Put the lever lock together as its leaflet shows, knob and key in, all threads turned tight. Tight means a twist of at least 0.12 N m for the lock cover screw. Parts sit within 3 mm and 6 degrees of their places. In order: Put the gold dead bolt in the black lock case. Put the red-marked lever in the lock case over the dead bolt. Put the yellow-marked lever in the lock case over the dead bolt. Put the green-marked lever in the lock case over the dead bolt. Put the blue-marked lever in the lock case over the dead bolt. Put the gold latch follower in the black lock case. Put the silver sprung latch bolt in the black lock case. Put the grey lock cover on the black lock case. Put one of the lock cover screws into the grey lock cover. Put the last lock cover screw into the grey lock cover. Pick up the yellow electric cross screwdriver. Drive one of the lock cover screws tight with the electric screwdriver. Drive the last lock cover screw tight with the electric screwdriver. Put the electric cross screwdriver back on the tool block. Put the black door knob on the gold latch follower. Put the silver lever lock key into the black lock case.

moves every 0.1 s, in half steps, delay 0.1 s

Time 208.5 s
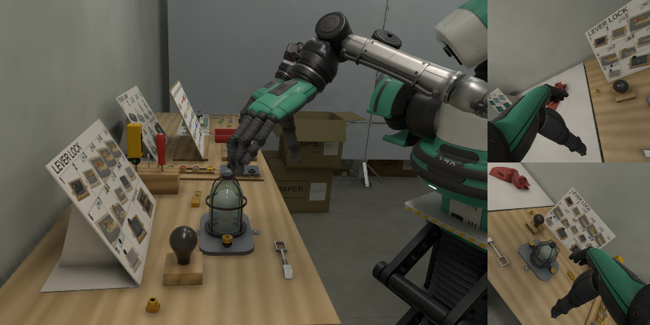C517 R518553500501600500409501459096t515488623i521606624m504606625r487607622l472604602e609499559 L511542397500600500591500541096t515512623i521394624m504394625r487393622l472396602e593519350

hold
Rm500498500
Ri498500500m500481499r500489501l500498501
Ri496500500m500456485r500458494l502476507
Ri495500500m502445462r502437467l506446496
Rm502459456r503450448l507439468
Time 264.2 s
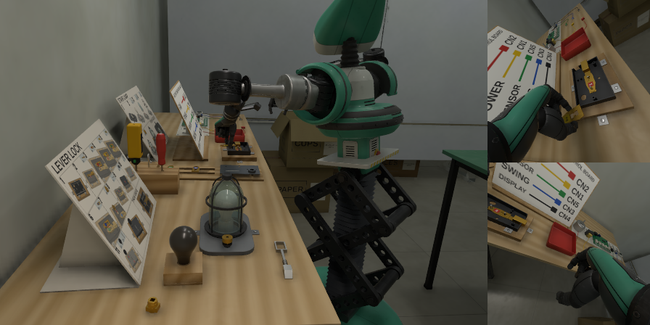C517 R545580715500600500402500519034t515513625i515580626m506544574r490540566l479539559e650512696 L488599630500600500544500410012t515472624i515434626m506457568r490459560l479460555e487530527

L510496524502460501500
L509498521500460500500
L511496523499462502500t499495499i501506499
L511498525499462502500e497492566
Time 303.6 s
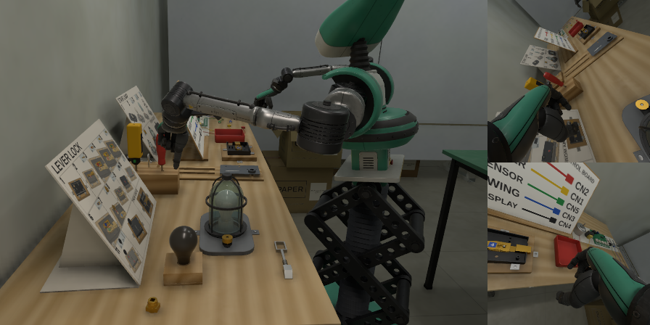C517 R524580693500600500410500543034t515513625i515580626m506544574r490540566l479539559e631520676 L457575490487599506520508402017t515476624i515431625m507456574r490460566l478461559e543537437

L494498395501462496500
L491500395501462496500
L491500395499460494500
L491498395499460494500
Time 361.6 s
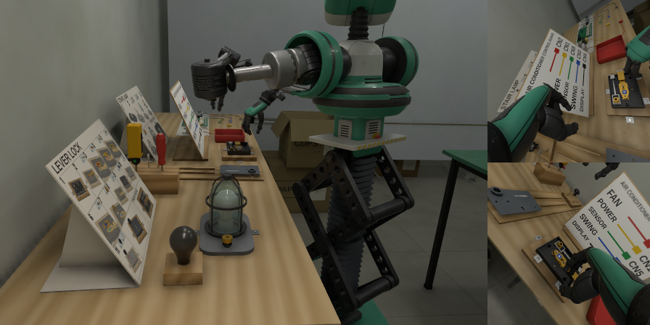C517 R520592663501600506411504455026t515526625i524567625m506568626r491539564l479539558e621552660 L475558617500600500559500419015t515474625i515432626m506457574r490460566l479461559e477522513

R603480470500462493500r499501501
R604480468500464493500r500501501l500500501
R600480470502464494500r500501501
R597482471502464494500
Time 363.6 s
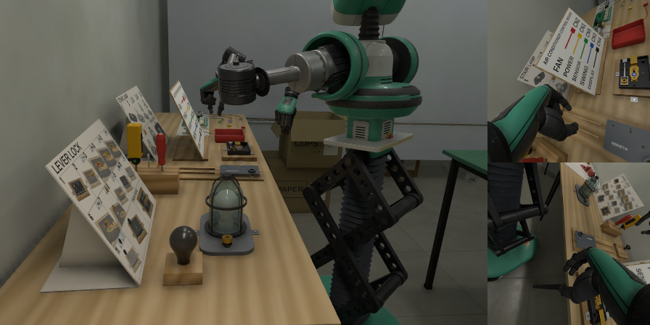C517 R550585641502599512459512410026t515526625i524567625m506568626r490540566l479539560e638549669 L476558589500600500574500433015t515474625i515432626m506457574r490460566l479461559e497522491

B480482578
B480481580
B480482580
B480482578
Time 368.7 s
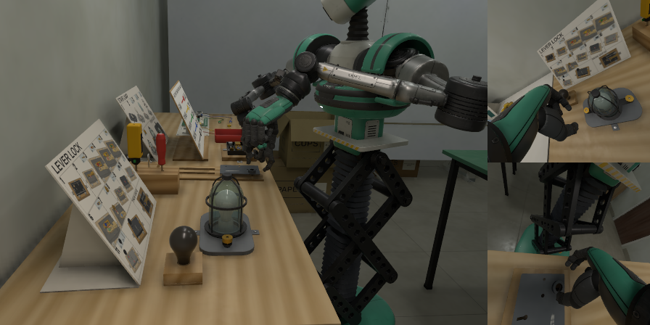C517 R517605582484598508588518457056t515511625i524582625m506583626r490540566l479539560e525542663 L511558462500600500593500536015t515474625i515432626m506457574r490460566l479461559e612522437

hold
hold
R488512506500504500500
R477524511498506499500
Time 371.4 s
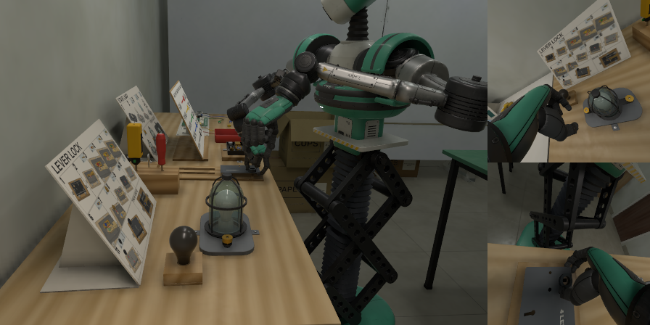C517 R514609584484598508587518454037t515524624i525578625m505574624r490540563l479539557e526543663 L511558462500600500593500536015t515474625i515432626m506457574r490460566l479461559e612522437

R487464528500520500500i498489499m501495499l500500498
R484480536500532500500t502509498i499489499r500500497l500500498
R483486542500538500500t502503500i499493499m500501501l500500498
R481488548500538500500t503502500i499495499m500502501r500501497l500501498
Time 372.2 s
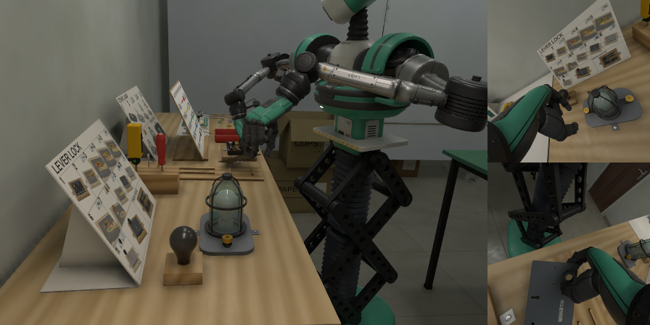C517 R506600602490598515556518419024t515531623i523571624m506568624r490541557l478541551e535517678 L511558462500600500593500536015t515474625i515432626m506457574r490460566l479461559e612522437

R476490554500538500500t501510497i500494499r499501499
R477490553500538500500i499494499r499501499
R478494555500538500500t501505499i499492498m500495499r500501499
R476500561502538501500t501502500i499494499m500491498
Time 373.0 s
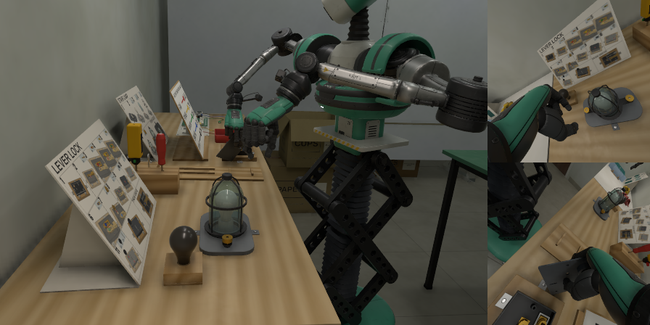C517 R496595622498598517507517402006t514542620i523564624m506564623r490543556l478542551e544496680 L511558462500600500593500536015t515474625i515432626m506457574r490460566l479461559e612522437

R478516565501538498500m500498499
R477522567502538497500t501500500
R476526571504538498500
R480530562507532497500m498488497
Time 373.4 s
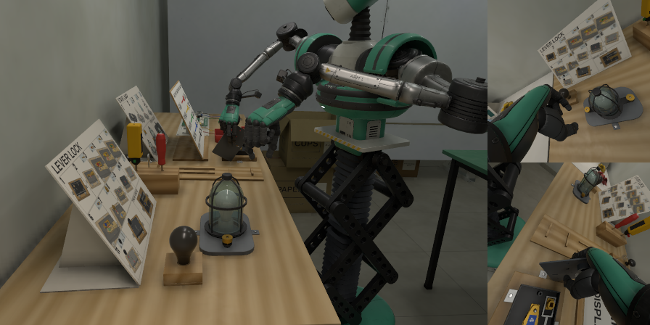C517 R492593630504599514479514403012t517546619i524569625m508576625r490543556l478542551e548491680 L512558461500600500593500536015t515474625i515432626m506457574r490460566l479461559e612522437

R487532545
Rm496482496
hold
Rm496481496
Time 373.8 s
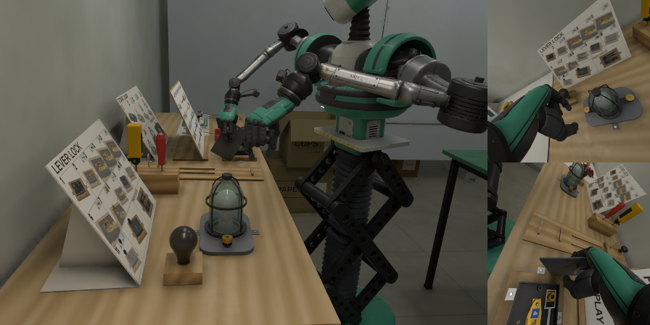C517 R490593634506599510469511405018t517545619i525575626m510581626r490543556l478542551e550491680 L512558461500600500593500536015t515474625i515432626m506457574r490460566l479461559e612522437

R495504507500500500500
hold
hold
hold
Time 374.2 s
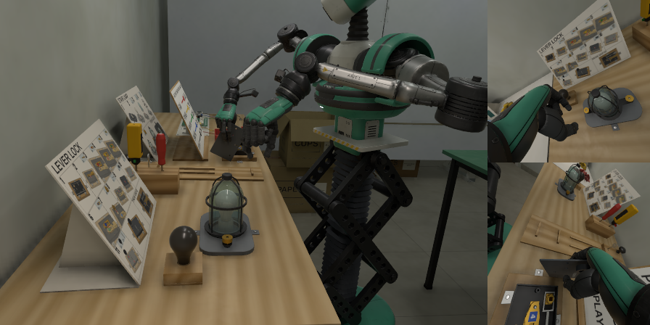C517 R489592633507600506469508405014t517545619i524571625m508577626r490543556l478542551e550492681 L511558462500600500593500536015t515474625i515432626m506457574r490460566l479461559e612522437

hold
hold
hold
L498500503
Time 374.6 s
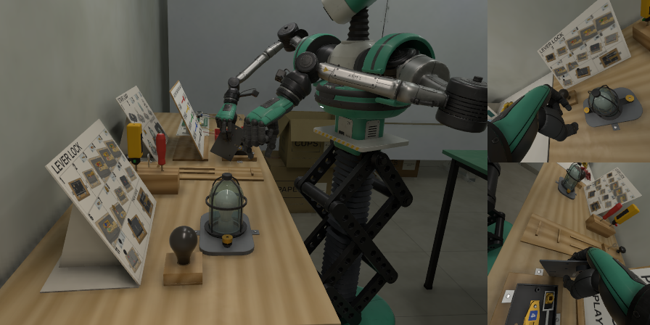C517 R490592633506600507469509405014t517545619i524571625m508577627r490543556l478542551e550491681 L511558462500600500593500536015t515474625i515432626m506457574r490460566l479461559e612522437

hold
hold
hold
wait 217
R498510506506498495500t499499500
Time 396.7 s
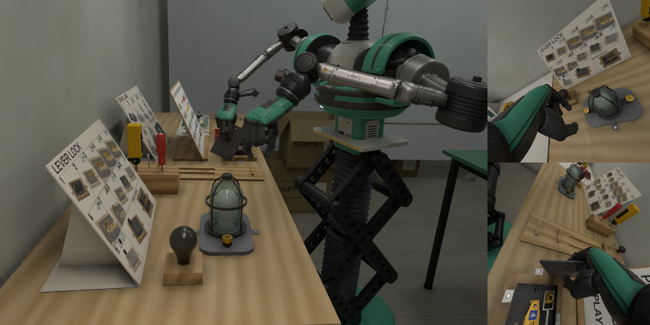C517 R489592634506600507469509405014t517545619i524571625m508577627r490543556l478542551e550491681 L511558462500600500593500536015t515474625i515432626m506457574r490460566l479461559e612522437

R494510505507498490500t499498501i499494498m498486496
R487510505506498485500t499497501m499487496
R482512504507498480500t500497502i499495499m499487497
R478514504507500476500t500497501m499488497
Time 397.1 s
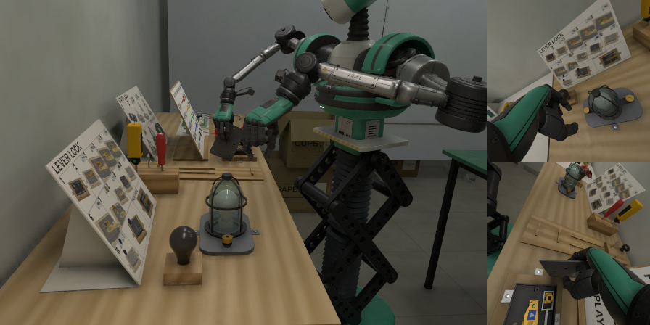C517 R487592633516598508470513405016t516543621i524571625m508577627r490543556l478542551e546495680 L511558462500600500593500536015t515474625i515432626m506457574r490460566l479461559e612522437

R477516501507498473500m498488497
R477518501508498471500
R479520502508498471500t500499500
R483520503507498473500
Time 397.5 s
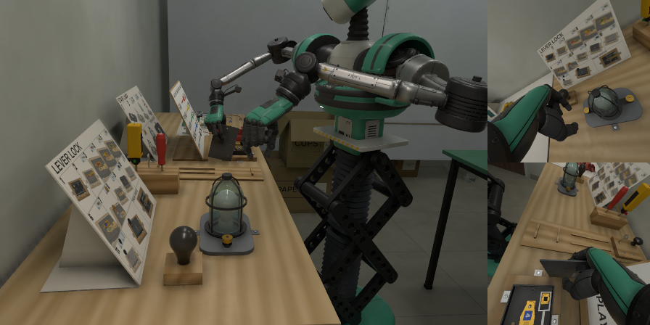C517 R482593633532594510473519406018t516541621i523571625m507577627r490543556l478542551e540505680 L511558462500600500593500536015t515474625i515432626m506457574r490460566l479461559e612522437

R486520502507498476500
R490520503508498481500i500496499
R493520503508498486500
hold
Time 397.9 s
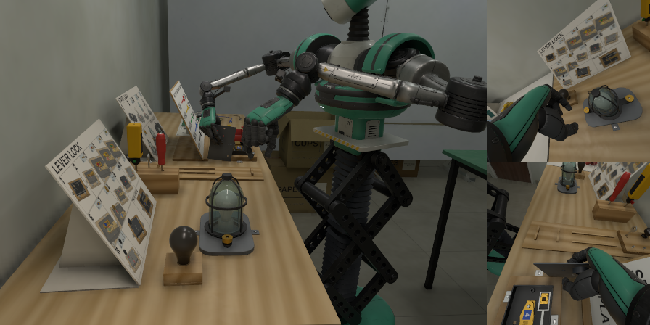C517 R479595632546588511476525406016t516540621i523568625m507574626r490543555l478542551e534518677 L511558462500600500593500536015t515474625i515432626m506457574r490460566l479461559e612522437

Rm499492498
hold
hold
hold
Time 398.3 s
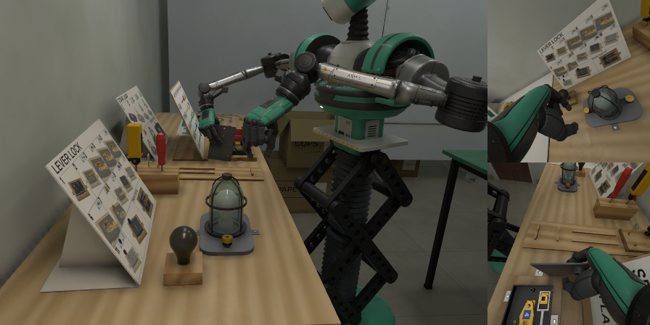C517 R479595632547587512476526406015t516540621i524567624m507574626r490543555l478542551e533521676 L511558462500600500593500536015t515474625i515432626m506457574r490460566l479461559e612522437

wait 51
R500500500500500500500
hold
hold
Ri500498500m499491498
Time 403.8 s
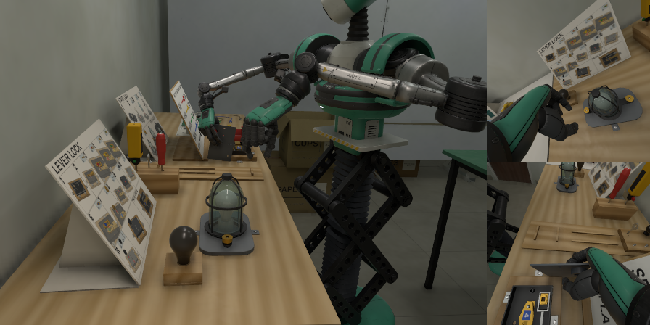C517 R479595632547587511475525406015t516540621i524567624m507573626r490543555l478542551e533521676 L511558462500600500593500536015t515474625i515432626m506457574r490460566l479461559e612522437

R500500500500500500500
hold
Rm499492498
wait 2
Rt500498501i499500500m499493498r500500501l500499501
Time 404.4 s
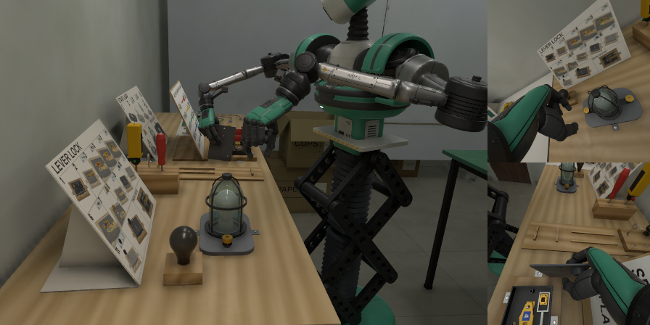C517 R479595632547587511475525406014t516540621i524566625m507572626r490543555l478542551e533521676 L511558462500600500593500536015t515474625i515432626m506457574r490460566l479461559e612522437

Rt499491502i500503500m499496498r500499503l500500503
Rt499484503i500505501m499499499r500498509l501498506
Rt499484503i500505501m499500500r500498507l501498507
Rm499499500r500499505
Rt500495500r500500504l500499503
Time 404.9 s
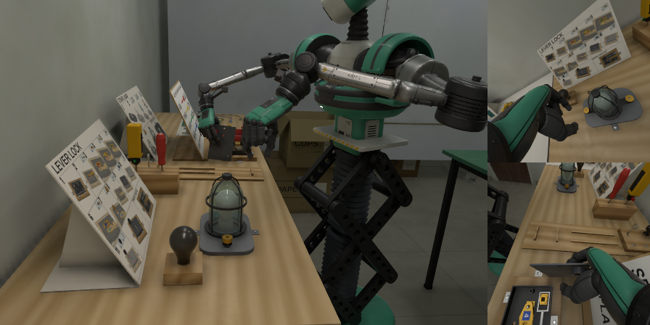C517 R479595632547587511475525406031t515526624i523571625m507574626r490540562l479540557e533521676 L511558462500600500593500536015t515474625i515432626m506457574r490460566l479461559e612522437

Rm499497499r499500505
Rr499500505
R497506498502496494500m499496499
R490514497505494486500
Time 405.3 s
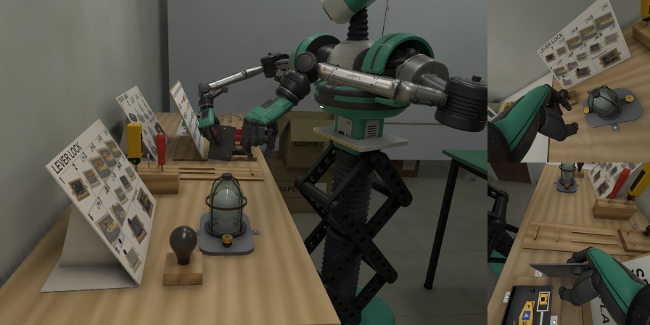C517 R479595632547587511476525406037t515522624i523572626m506574626r490540568l478539560e532522675 L511558462500600500593500536015t515474625i515432626m506457574r490460566l479461559e612522437

R486510495504496483500m500496499
R486496492503500485500
R491478491501500491500m501501500r500500498
R499466494
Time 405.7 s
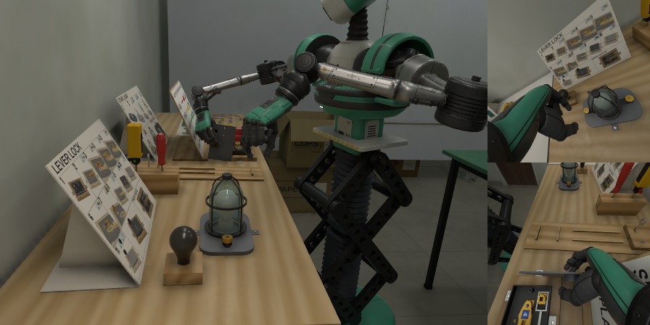C517 R476596632556582514480530407035t515522624i523572626m506570625r490540569l478539560e528529671 L511558462500600500593500536015t515474625i515432626m506457574r490460566l479461559e612522437

R502460497
R502460497r500500499
R502464497499498502500
R505470496495494507500
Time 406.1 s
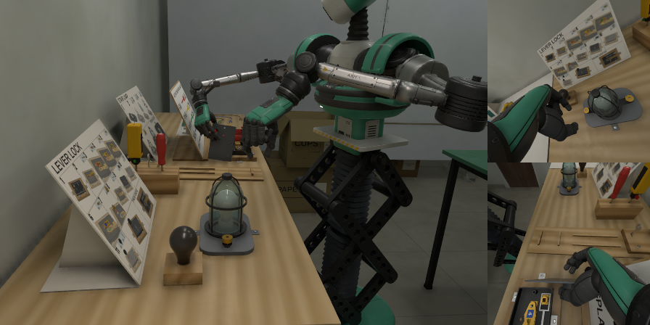C517 R477588630556581515481530407035t515521624i523572626m507572625r490540567l478539560e528526672 L511558462500600500593500536015t515474625i515432626m506457574r490460566l479461559e612522437

R507480497491488513500
R508490499486482520500
R510498500484480523500
R512500501484478526500
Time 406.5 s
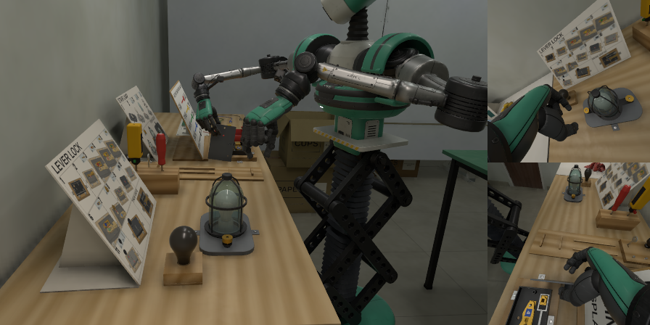C517 R477585630548587514487523404036t515521624i523572626m507572625r490540567l478539560e531522675 L511558462500600500593500536015t515474625i515432626m506457574r490460566l479461559e612522437

R512500501484478526500
R510500500483478524500
R510502500483478524500
R510502500484478526500
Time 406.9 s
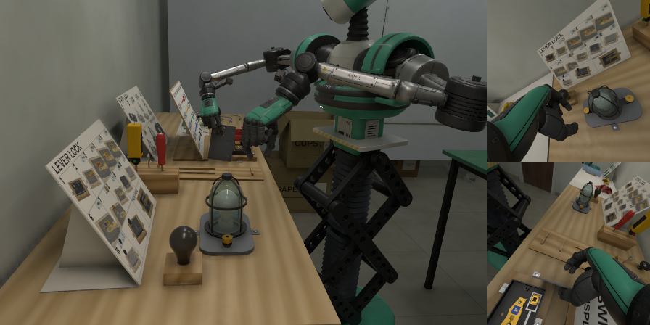C517 R479585630529595509500510400036t515521624i523572626m507572625r490540567l478539560e535514678 L511558462500600500593500536015t515474625i515432626m506457574r490460566l479461559e612522437

R507500500489484519500
hold
hold
R500500500
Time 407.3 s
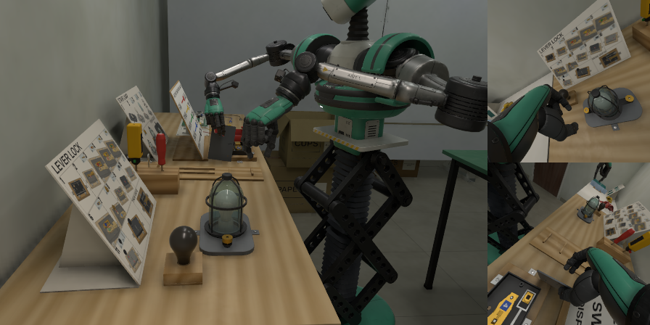C517 R480585629515599504511502401036t515521624i523572626m507572625r490540567l478539560e538508679 L511558462500600500593500536015t515474625i515432626m506457574r490460566l479461559e612522437

Ri500499500
R504498501t500505500i500494499m500496500
R512494501
R517492500i500495500m500496500
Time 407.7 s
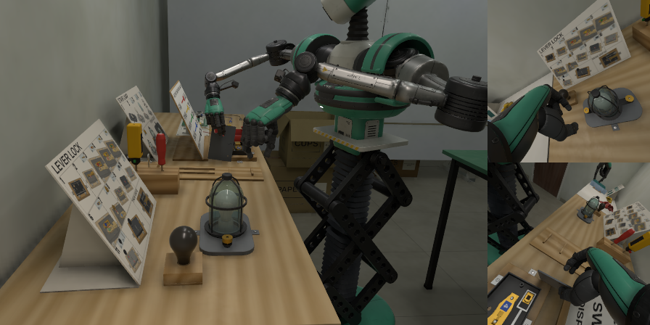C517 R481585629516599504510502401029t515524624i523567625m507569625r490540567l478539560e539506679 L511558462500600500593500536015t515474625i515432626m506457574r490460566l479461559e612522437

R519490501498500499500t500504500i500497500m500496500
R514494500t500504500i500497500m500496500
Rt500504500i500496500m500496500
Rt500504500i500496500m500496500
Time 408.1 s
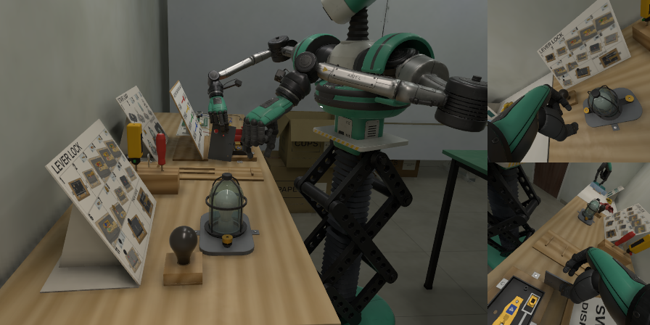C517 R484584630516599503510501401021t515528624i523564625m507565625r490540567l478539560e540503680 L511558462500600500593500536015t515474625i515432626m506457574r490460566l479461559e612522437

Rt500504500i500496500m500496500
R500498500t500504500i500496500m500496500
Rt500504500i500496500m500496500
Rt500504500i500496500m500496500
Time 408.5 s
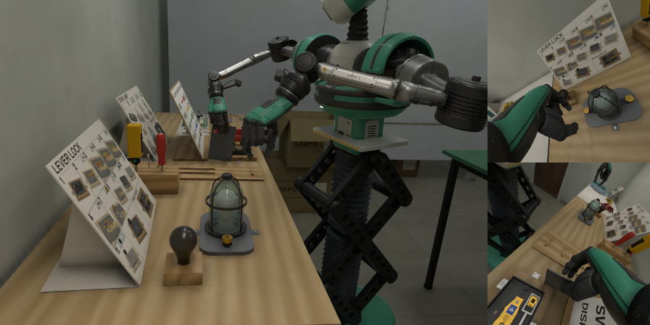C517 R484584630516599503510501401012t515532624i523559625m507560625r490540567l478539560e540503680 L511558462500600500593500536015t515474625i515432626m506457574r490460566l479461559e612522437

Rt500504500i500496500m500496500
Rt500505500i500496500m500495500
Rt499505500i500495500m500495500
Rt499505500i500496500m500495500
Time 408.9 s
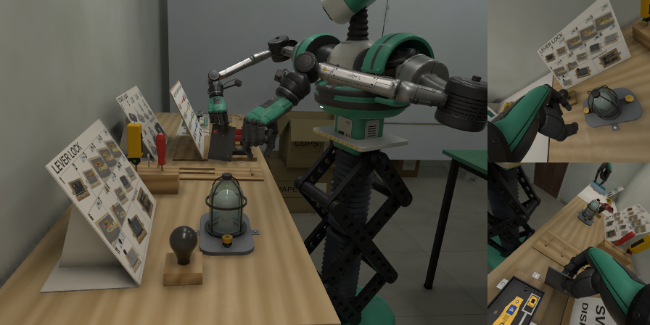C517 R484584630516599503510501401002t515537625i523554625m507554625r490540567l478539560e540503680 L511558462500600500593500536015t515474625i515432626m506457574r490460566l479461559e612522437

Rt500502500i500499500m499500500
Rt501509496i499497498m499498498r500500498l501500499
Rt502515494i498495497m499495497r501500497l501500497
Rt502517493i498492496m500493496
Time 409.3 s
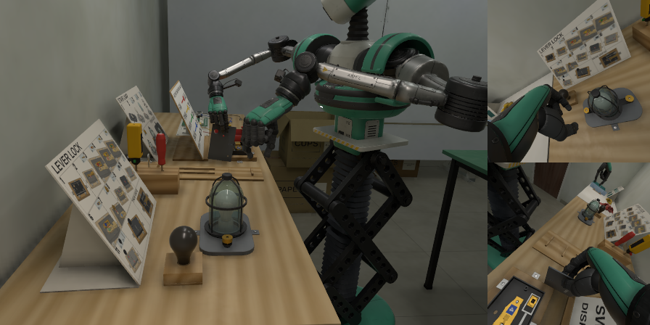C517 R484584630516599503510501401000t515539624i523553625m506553625r490540566l479539559e540503680 L511558462500600500593500536015t515474625i515432626m506457574r490460566l479461559e612522437

Rt502515494r500500497l501500497
R500496500m500492496r500500497
R501486498r500500497l501501498
R501474498r500500497l500500498
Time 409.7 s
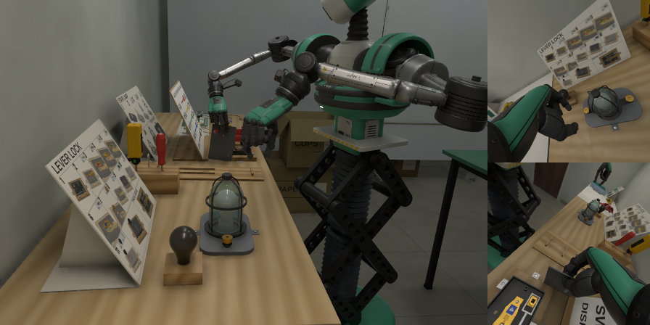C517 R484583629516599503510501401000t516540624i523553625m507553625r490540562l479539555e540503680 L511558462500600500593500536015t515474625i515432626m506457574r490460566l479461559e612522437

R500470497
R500468497r500500497l500500498
R501470496502500501500
R502474497
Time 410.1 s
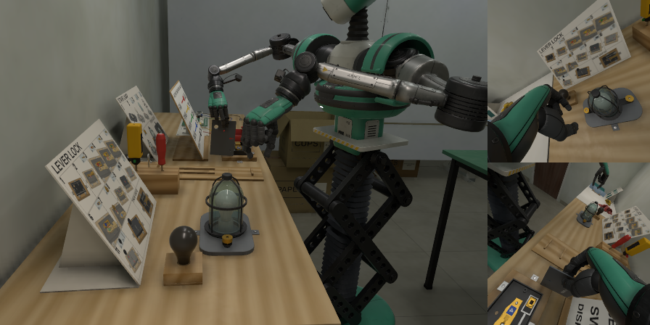C517 R484577629516599503510501401000t516540624i523553625m507553625r491540559l479539553e541501680 L511558462500600500593500536015t515474625i515432626m506457574r490460566l479461559e612522437

R501484498r499501498l500501499
hold
hold
R498498496500498500500m498492496r500502499l500501499
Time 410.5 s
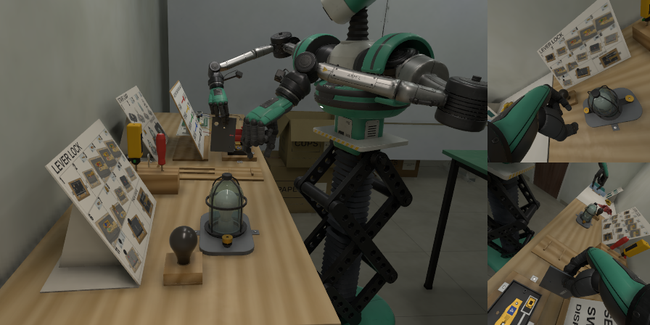C517 R484575629516599504511502401000t516540624i523553625m507553625r490540557l479540552e542499680 L511558462500600500593500536015t515474625i515432626m506457574r490460566l479461559e612522437

R493488475500488500500
R489478450502476501500
R483472434503468502500
R482470428503466502500
